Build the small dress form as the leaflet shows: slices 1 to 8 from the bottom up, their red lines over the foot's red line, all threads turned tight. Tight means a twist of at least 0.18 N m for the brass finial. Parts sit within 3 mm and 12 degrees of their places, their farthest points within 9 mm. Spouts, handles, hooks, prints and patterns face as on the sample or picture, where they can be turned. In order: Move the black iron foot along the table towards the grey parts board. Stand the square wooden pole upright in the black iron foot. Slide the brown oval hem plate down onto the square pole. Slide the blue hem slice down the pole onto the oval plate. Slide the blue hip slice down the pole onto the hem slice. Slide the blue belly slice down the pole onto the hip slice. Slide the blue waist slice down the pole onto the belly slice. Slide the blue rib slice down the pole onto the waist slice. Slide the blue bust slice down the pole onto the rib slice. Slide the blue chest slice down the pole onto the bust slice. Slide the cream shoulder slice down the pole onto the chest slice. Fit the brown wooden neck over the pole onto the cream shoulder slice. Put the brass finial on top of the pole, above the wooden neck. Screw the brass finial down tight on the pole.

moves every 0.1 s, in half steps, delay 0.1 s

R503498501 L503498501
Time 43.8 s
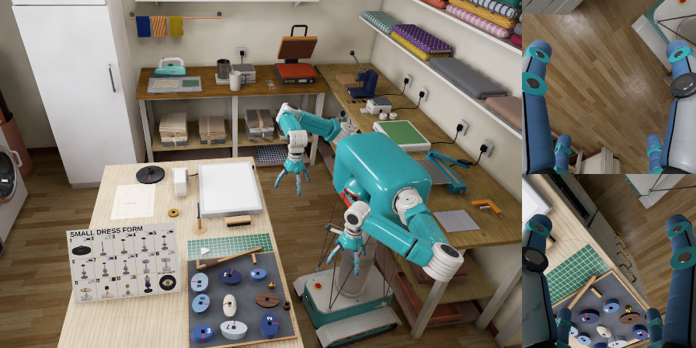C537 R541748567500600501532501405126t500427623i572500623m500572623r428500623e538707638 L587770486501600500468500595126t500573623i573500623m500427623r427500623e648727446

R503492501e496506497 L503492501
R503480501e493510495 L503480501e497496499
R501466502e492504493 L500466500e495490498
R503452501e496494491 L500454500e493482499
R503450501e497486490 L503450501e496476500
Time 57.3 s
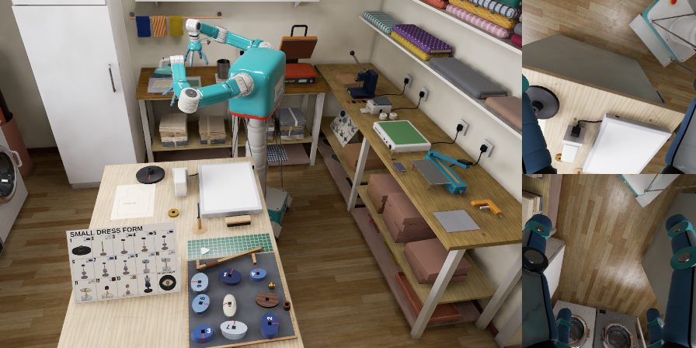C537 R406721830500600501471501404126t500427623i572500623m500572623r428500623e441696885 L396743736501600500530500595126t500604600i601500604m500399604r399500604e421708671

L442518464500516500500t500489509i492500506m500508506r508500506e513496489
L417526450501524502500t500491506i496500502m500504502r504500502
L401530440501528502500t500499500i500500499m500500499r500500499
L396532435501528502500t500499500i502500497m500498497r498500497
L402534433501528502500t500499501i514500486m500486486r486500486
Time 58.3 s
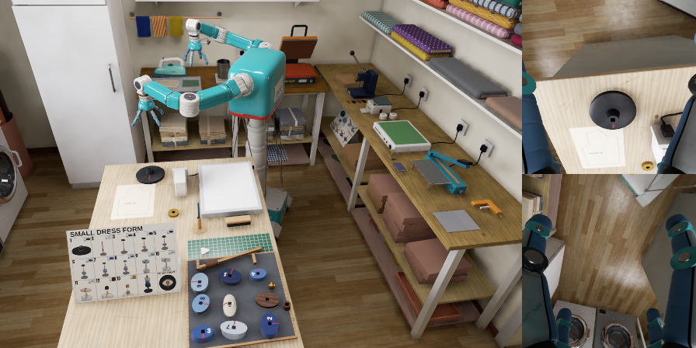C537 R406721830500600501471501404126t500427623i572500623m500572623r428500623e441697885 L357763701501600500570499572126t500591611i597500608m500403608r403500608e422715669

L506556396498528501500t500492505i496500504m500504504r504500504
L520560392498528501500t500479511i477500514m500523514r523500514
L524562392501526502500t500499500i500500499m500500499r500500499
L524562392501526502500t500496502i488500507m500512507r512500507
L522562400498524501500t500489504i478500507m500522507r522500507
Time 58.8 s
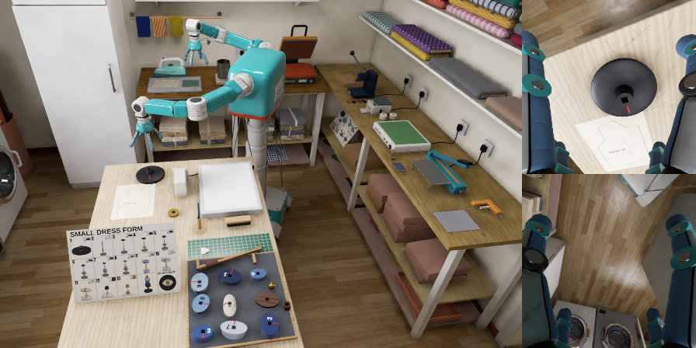C537 R406721830500600501471501404126t500427623i572500623m500572623r428500623e441697885 L361780672500600501585500553126t500583616i584500618m500416618r416500618e433716662

L518564415498522501500t500474509i459500510m500541510r541500510
L512570443500514500500t500505499i505500495m500495495r495500495
L505570470500506500500t500522489i528500484m500472484r472500484
L502556490i534500484m500466484r466500484
L502534499
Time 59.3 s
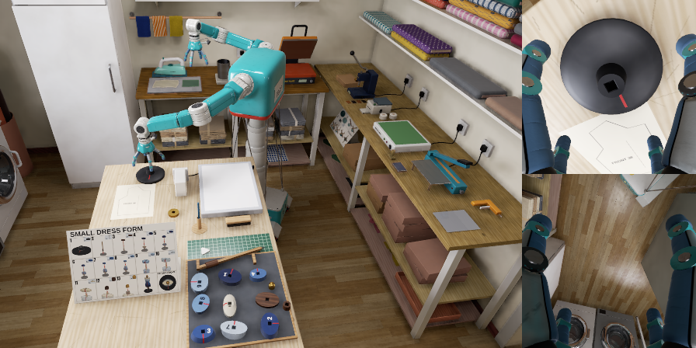C537 R406721830500600501471501404126t500427623i572500623m500572623r428500623e441697885 L364798659500600500590499543126t500587614i584500616m500416616r416500616e434723661

L503516501t500504497
hold
Li501500499m500499499r499500499
hold
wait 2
L500494500
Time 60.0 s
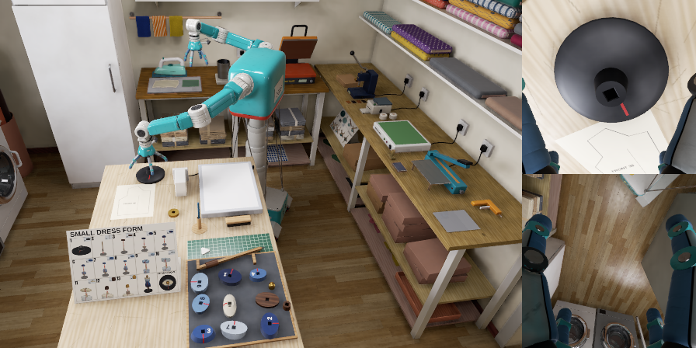C537 R406721830500600501471501404126t500427623i572500623m500572623r428500623e441697885 L365800659500600500590500543126t500591610i592500611m500408611r408500611e434724661

hold
hold
L502496499
hold
hold
L503510501
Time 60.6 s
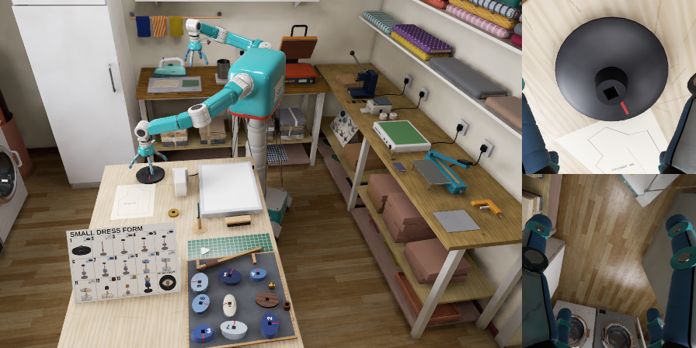C537 R406721830500600501471501404126t500427623i572500623m500572623r428500623e441697885 L364800659500600500590500543126t500591610i592500611m500408611r408500611e434724661

L504524498
L505542497499502498500
L504554498
L502552499
L502542499t500496503i496500502m500504502r504500502
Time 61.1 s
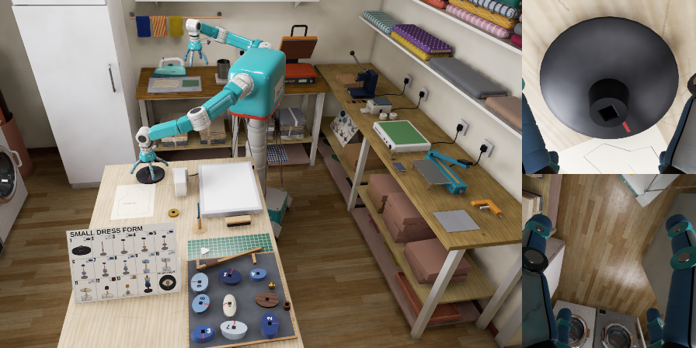C537 R406721830500600501471501404126t500427623i572500623m500572623r428500623e441697885 L365810659501600500591499542126t500591611i592500611m500408611r408500611e433729663

L502528499t500495504i495500503m500505503r505500503
L502514499t500498501i499500500m500501500r501500500
L500504500t500493504i491500506m500509506r509500506
Lt500499500i499500501m500501501r501500501
Lt500494503i491500505m500509505r509500505
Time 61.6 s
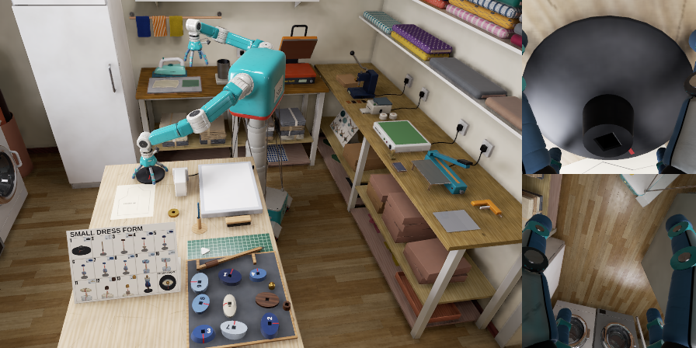C537 R406721830500600501471501404126t500427623i572500623m500572623r428500623e441697885 L365816659501600500591499542126t500585615i585500615m500415615r415500615e432734665

Lt500502499i502500499m500498499r498500499
hold
L502498499t500503499
L502500499
hold
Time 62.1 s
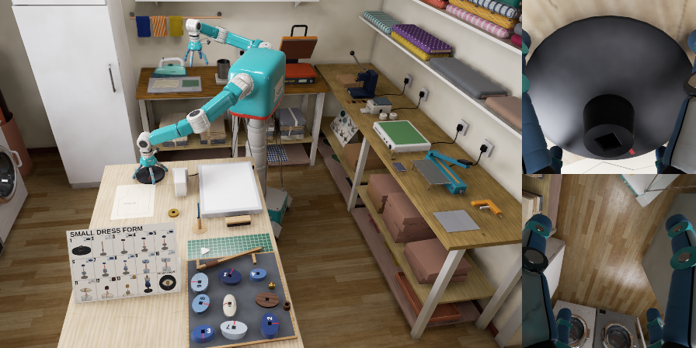C537 R406721830500600501471501404126t500427623i572500623m500572623r428500623e441697885 L365816659501600500591499542126t500586614i586500615m500414615r414500615e432734665

L503500501
L503500501
L502500499t500496503i495500503m500505503r505500503
Lt500495504i495500504m500506504r506500504
L500498500t500495504i495500504
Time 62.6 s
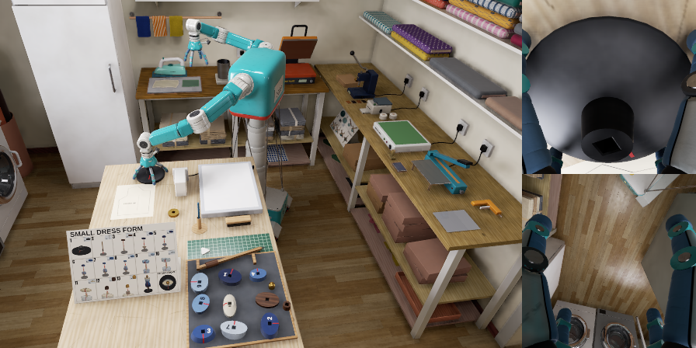C537 R406721830500600501471501404126t500427623i572500623m500572623r428500623e441697885 L365817659501600500591499542126t500584617i584500616m500416616r416500616e432734665

Lt500495503i499500500m500504503r505500503
L502500499t500494503i500500499m500499499r505500503
Lt500494503m500499499r505500503
Lt500499500r505500503
Li501500500r506500504
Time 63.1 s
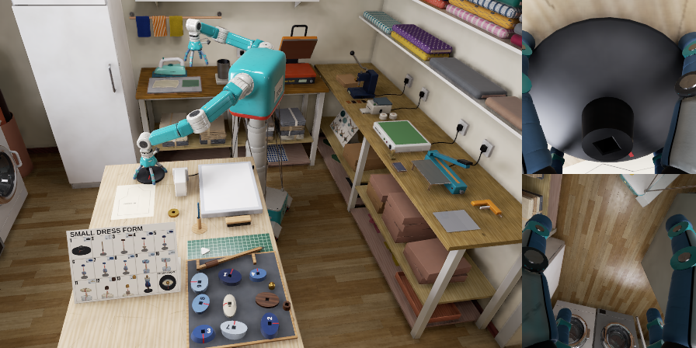C537 R406721830500600501471501404126t500427623i572500623m500572623r428500623e441697885 L365816659502600499591499542126t500581618i584500616m500416617r418500618e431734665

Lt500494502i493500503m500508504r509500504
Lt500483506i477500509m500525509r526500508
Lt500473508i461500510m500540510r542500509
Lt500471508i458500509m500543509r545500508
L501502502500500500500m500543508r545500507
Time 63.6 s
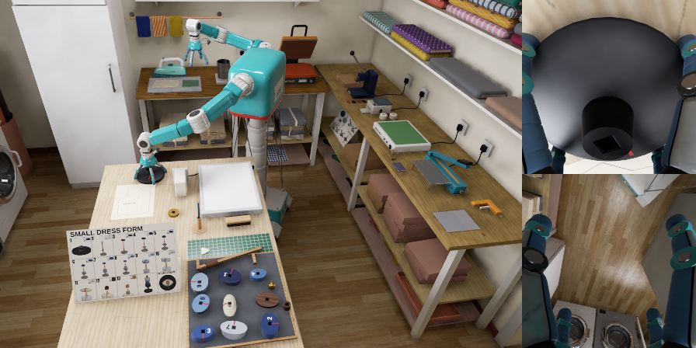C537 R406721830500600501471501404126t500427623i572500623m500572623r428500623e441697885 L365816659501600499590499543126t500578619i580500618m500421618r421500619e431734665

hold
L501500502t500471507i458500508m500543508r545500507
Lt500470507m500544508r546500507
hold
Lt500469507i457500508m500545508r547500507
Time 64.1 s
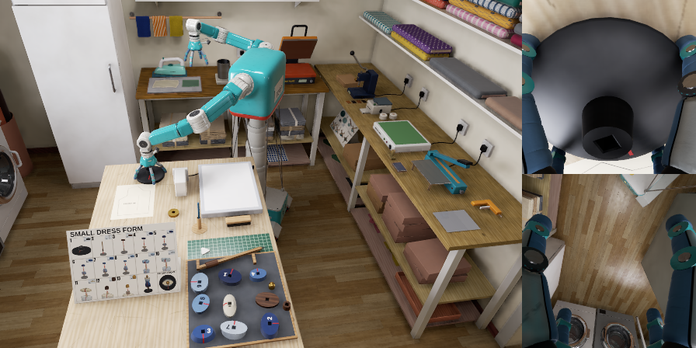C537 R406721830500600501471501404126t500427623i572500623m500572623r428500623e441697885 L365816659502600499590499543126t500578619i580500618m500421618r422500619e431734665

hold
hold
L500498500
hold
L499496503
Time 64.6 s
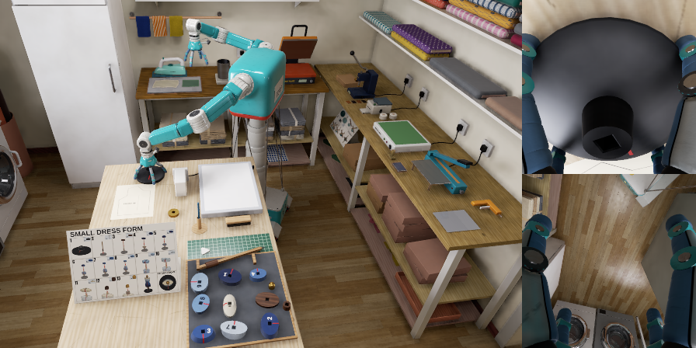C537 R406721830500600501471501404126t500427623i572500623m500572623r428500623e441697885 L365816659502600499590499543126t500578619i580500618m500421618r422500619e431734665

L499492503
L501488502
L501484502t500468508i456500508m500546508r548500507
L499480503
L499478503
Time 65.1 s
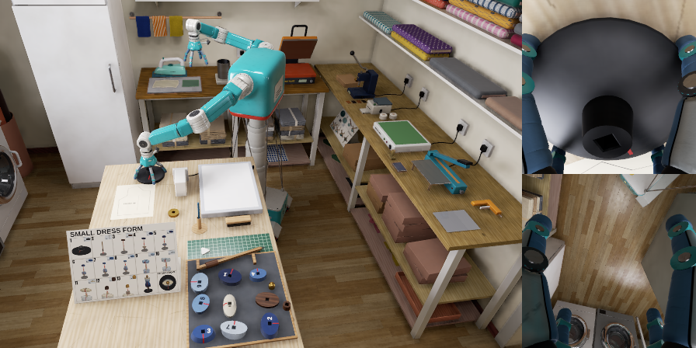C537 R406721829500600501471501404126t500427623i572500623m500572623r428500623e441697885 L365816659502600499590499543126t500578620i579500618m500421619r422500620e432733664

L498476501
hold
L499476503
hold
hold
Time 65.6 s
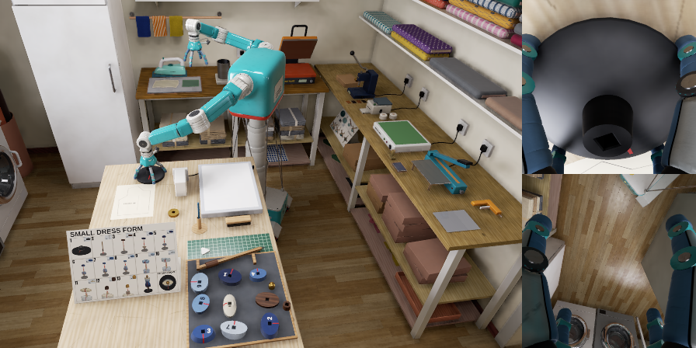C537 R406721829500600501471501404126t500427623i572500623m500572623r428500623e441697885 L365816659502600499591499542126t500578620i579500618m500421619r422500620e432733664

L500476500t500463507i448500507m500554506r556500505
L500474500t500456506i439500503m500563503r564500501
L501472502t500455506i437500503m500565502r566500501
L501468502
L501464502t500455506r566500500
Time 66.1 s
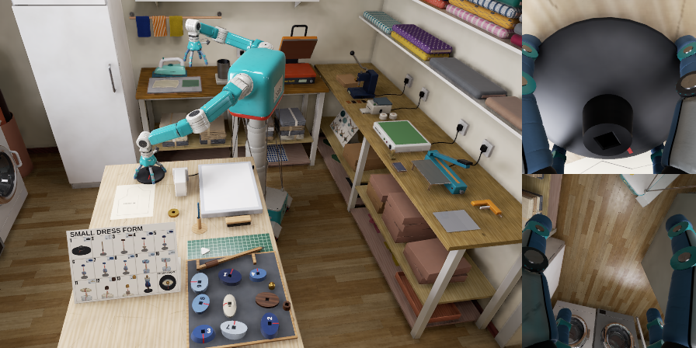C537 R406721829501600501471501404126t500427623i572500623m500572623r428500623e441697885 L365815659502600499591498542126t500578620i579500619m500421619r423500620e432733664

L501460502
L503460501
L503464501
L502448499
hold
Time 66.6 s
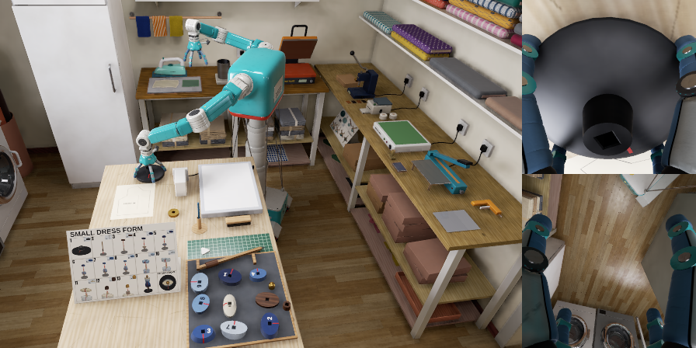C537 R406721829501600501471501404126t500427623i572500623m500572623r428500623e441697885 L365812659503600499591498542126t500578620i579500619m500421619r423500620e432731663

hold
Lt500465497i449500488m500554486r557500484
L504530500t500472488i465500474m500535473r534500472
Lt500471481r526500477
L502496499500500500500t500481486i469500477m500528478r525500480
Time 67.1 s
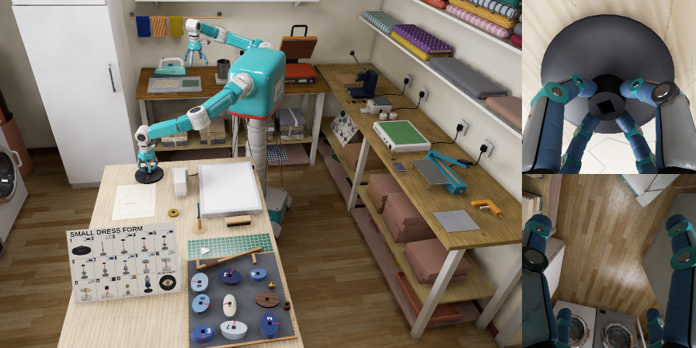C537 R407721830500600501471501404126t500427623i572500623m500572623r428500623e441697885 L364807659500600499590501543030t500521620i524500621m500478620r481500618e432729663

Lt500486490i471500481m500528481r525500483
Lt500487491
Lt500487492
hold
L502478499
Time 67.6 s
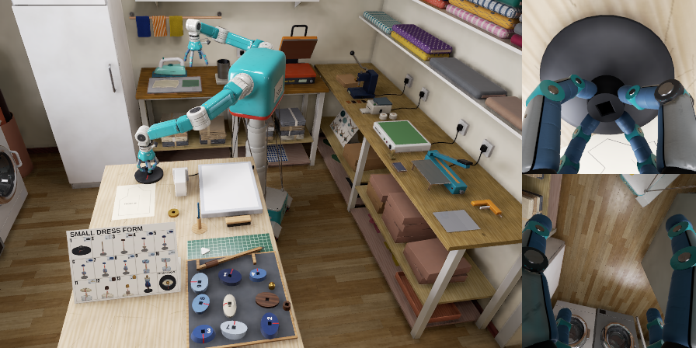C537 R406721830500600501471501404126t500427623i572500623m500572623r428500623e441697885 L364807658500600499590501543029t500520619i524500620m500478620r482500618e432728663

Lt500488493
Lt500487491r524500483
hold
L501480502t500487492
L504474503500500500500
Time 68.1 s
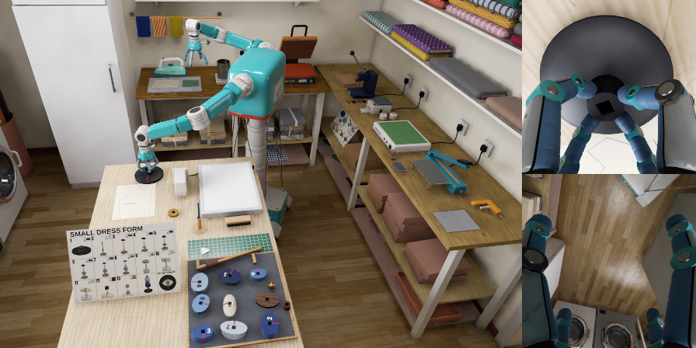C537 R406721829500600501471501404126t500427623i572500623m500572623r428500623e441697885 L364807658501600499590500543029t500520618i524500620m500478620r482500618e432728663

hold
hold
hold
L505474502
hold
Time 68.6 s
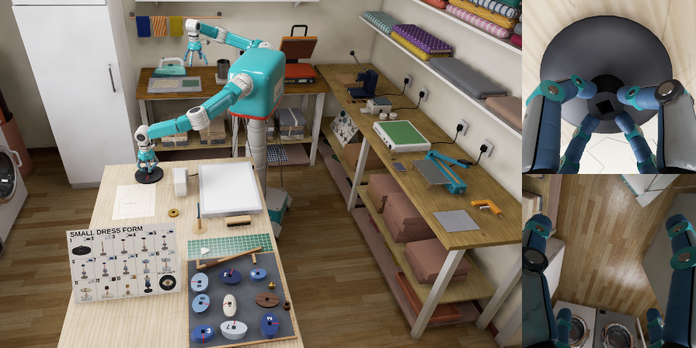C537 R406721829500600501471501404126t500427623i572500623m500572623r428500623e441697885 L364806658501600499590499543029t500520618i524500621m500478620r482500618e433728663

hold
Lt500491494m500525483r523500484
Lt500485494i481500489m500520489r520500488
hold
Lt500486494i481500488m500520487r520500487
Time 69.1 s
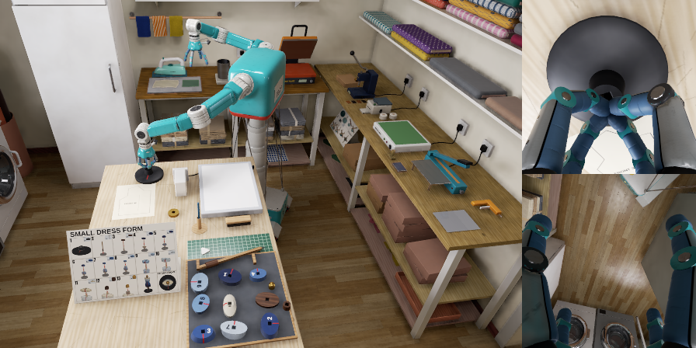C537 R406721830500600501471501404126t500427623i572500623m500572623r428500623e441697885 L364803658501600499590500543000t500507614i506500614m500494613r495500613e433726662

Lt500484490i478500482m500523482r523500481
L502518499t500488492i482500485m500519485r519500485
Lt500504501i500500499m500501499r500500499
Lt500524507i524500508m500476508r475500508
L503504501t500531508i532500508m500467509r466500509
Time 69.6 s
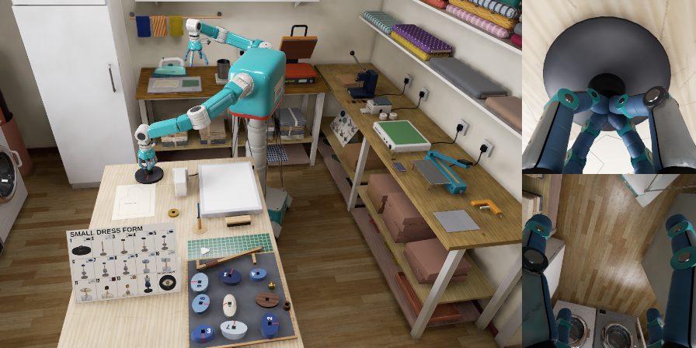C537 R406721830500600501471501404126t500427623i572500623m500572623r428500623e441697885 L364805658500600499590500543007t500510616i510500617m500490616r491500616e433727663

Lt500531507
Lt500521503i524500504m500477504r479500503
Lt500505500i524500504m500492500r492500500
Lt500499500i517500503m500499500r498500500
Lt500497500i502500501r501500500
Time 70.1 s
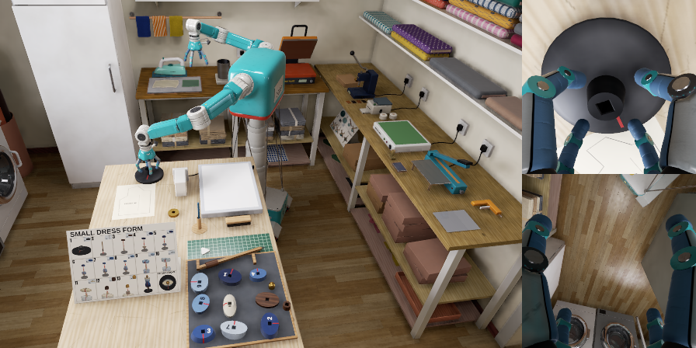C537 R406721830500600501471501404126t500427623i572500623m500572623r428500623e441697885 L364806659501600499590500543067t500540623i540500623m500460623r461500623e433728663

Lt500498500i496500500m500502500
Lt500498500i495500500
Li496500500m500502500r501500500
hold
L502492499m500501500
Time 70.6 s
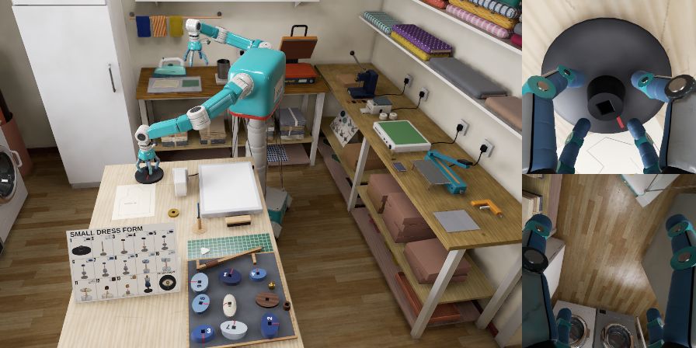C537 R406721830500600501471501404126t500427623i572500623m500572623r428500623e441697885 L364806659501600499590500543061t500537623i537500623m500463623r463500623e433728663

L499488498
L497476499501500502500
L500458500
L503440501
L503430501
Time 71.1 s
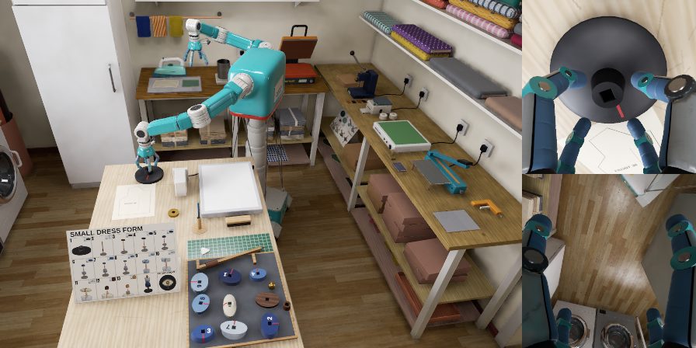C537 R406721830500600501471501404126t500427623i572500623m500572623r428500623e441697885 L364798659500600499590500543060t500537623i537500623m500463623r463500623e434723661

L502430499
L502436499
L503448501
L503464501
L502480499
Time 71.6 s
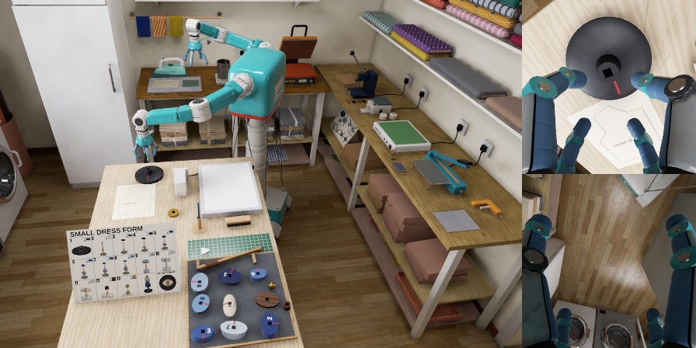C537 R406721830500600501471501404126t500427623i572500623m500572623r428500623e441697885 L364784659500600499590500543060t500537623i537500623m500463623r463500623e436716660

L502492499
L502496499
hold
hold
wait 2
L502498499
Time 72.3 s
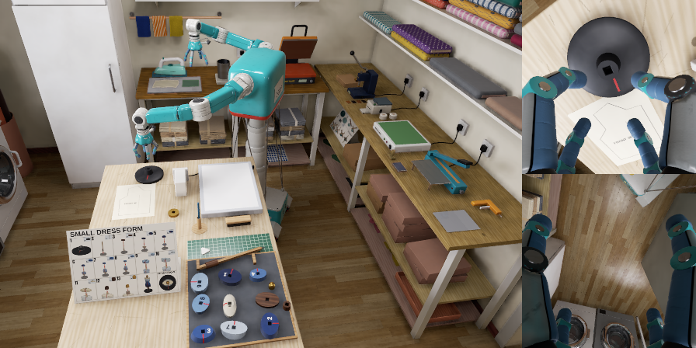C537 R406721830500600501471501404126t500427623i572500623m500572623r428500623e441697885 L364783659500600499590500543060t500537623i537500623m500463623r463500623e436715660

hold
hold
L502498499 B500500504
B501500514
B502500531
R503498496 L504498496 B502501547
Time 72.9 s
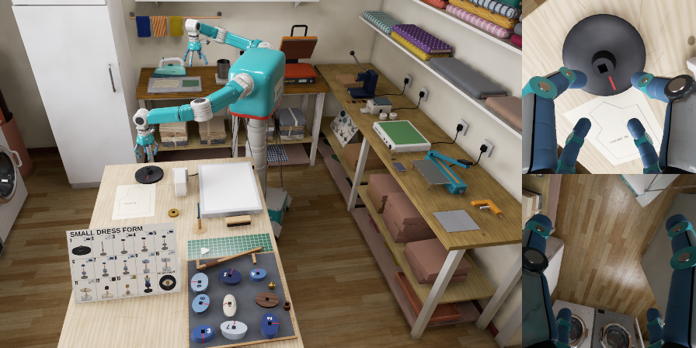C537 R404721827500600501474501403126t500427623i572500623m500572623r428500623e437697883 L369783654500600499589500546060t500537623i537500623m500463623r463500623e441715658

L506498495 B503502558
R499498498 B504504564
B504506568
B504508566
B503510559
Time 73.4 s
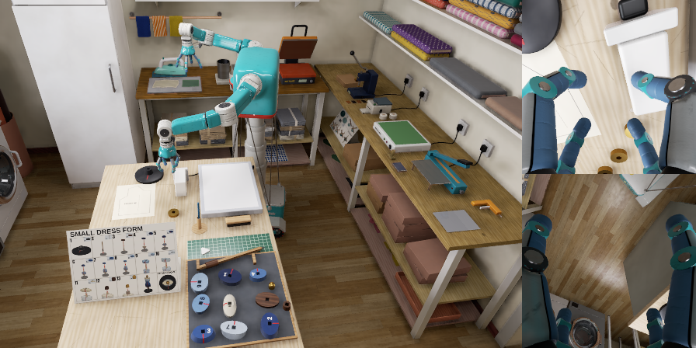C537 R397721803500600501499501400126t500427623i572500623m500572623r428500623e414697867 L407783627500600499574500567060t500537623i537500623m500463623r463500623e475715649

B502513548
B500515538
L500498500 B499516527
L498498501 B499517515
B503518508
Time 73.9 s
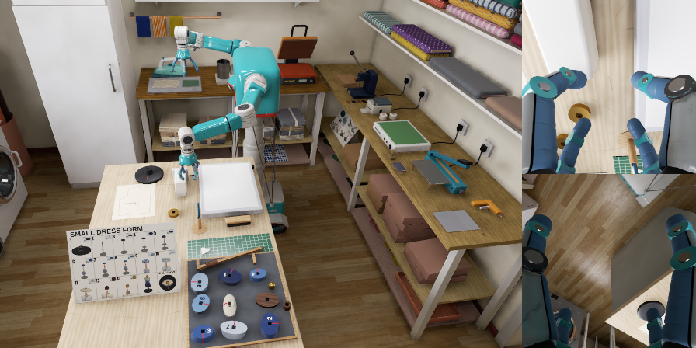C537 R395721792500600501512501401126t500427623i572500623m500572623r428500623e404697856 L426783618500600499565500576060t500537623i537500623m500463623r463500623e491715648

B514519504
B528519496
R490502498 L489502501 B541518489
B552517488
B558516488
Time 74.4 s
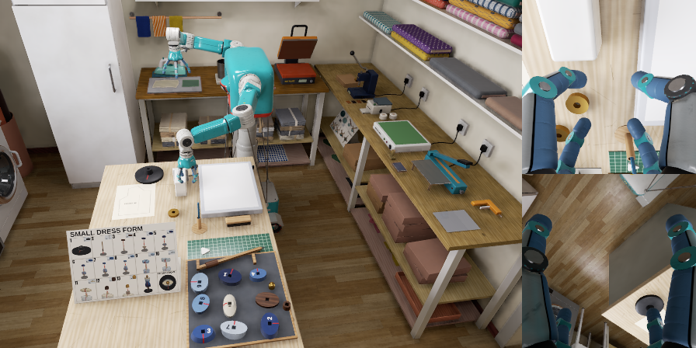C537 R378721783500600501517501402126t500427623i572500623m500572623r428500623e383697848 L418783611500600499561500579060t500537623i537500623m500463623r463500623e481715645

B560515487
R507496501 B560515487
B556514486
R504496503 B549514485
B537513483
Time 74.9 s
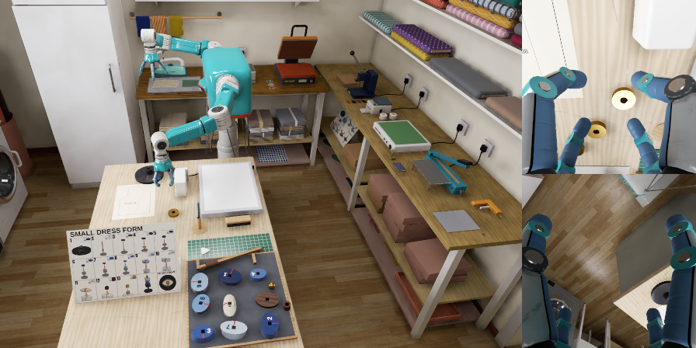C537 R348721774500600501520501402126t500427623i572500623m500572623r428500623e352697840 L394783604501600500558500581060t500537623i537500623m500463623r463500623e457715640

B524513481
hold
hold
hold
hold
